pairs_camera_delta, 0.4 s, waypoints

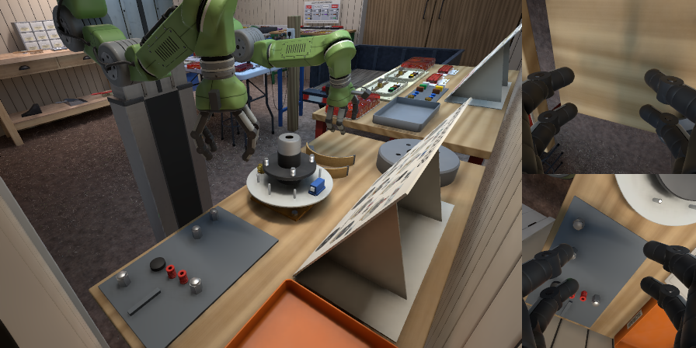R -66 -49 576, 6 84 53, 99 2 -14, 60, tips 18 -38 147, 18 38 147, -18 38 147, -18 -38 147. L 274 -172 933, 26 65 71, -59 69 -41, 60, tips 19 38 146, 18 -38 146, -18 -38 146, -18 38 147. Base. Camera 450, -5 -85 -53

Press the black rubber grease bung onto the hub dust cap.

R: position x=-98 y=+116 z=-16 rotation rx=-1.1 ry=-10.2 rz=-5.5 grip=-1 thumb thumb_x=+0 thumb_y=+0 thumb_z=+0 index index_x=+0 index_y=+0 index_z=+0 middle middle_x=+0 middle_y=+0 middle_z=+0 ring ring_x=+0 ring_y=+0 ring_z=+0 | L: position x=+0 y=+0 z=+0 rotation rx=+0.0 ry=+0.0 rz=-0.1 grip=+1 thumb thumb_x=+0 thumb_y=-1 thumb_z=+0 index index_x=+0 index_y=-1 index_z=+0 middle middle_x=+0 middle_y=+0 middle_z=+0 ring ring_x=+0 ring_y=+0 ring_z=+0 | base forward=+0 left=+0 turn_left=+0.0
